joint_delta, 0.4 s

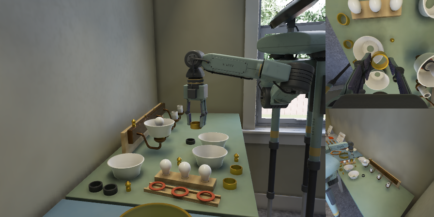R joints -69 109 74 102 68 100 94, 679 113 186, 1 0 -100, 74 -67 0, 45. Torso joints 610. Base. Camera 1040 1029 454, -23 -95 -21, -97 25 -5

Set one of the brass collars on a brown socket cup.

R614532505500469486383496
